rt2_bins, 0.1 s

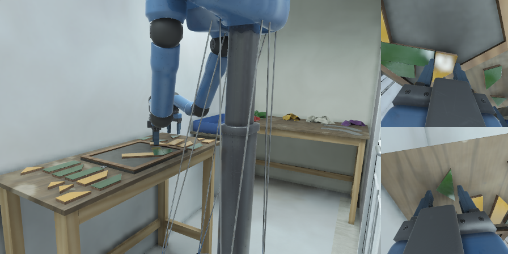R 519 -440 28, 0 0 -100, -100 -7 0, 62. L 422 -140 35, 0 0 -100, 72 -70 0, 49. Base. Camera -517 992 388, 53 -83 -18, -84 -54 2

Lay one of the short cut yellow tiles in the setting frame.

0 128 128 125 128 128 128 87 128 128 126 128 128 128 148 128 128 128
